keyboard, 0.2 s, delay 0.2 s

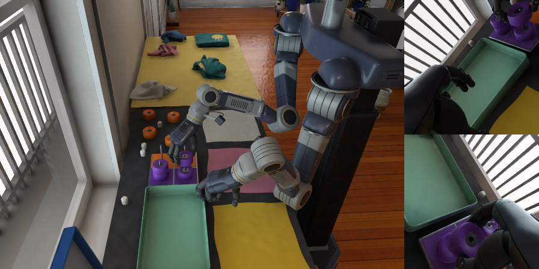R -61 738 854, 0 100 0, -79 0 -61, 50, tips 15 14 124, 24 79 125, 6 78 125, -10 43 56, -22 41 51. L 50 695 623, 0 100 0, 96 0 -29, 75, tips 14 -2 124, 24 -91 126, 6 -92 125, -10 -40 66, -21 -39 60. Base. Camera 848, 0 60 80, 100 0 0

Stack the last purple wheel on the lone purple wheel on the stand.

R> f14 x14 L> x1
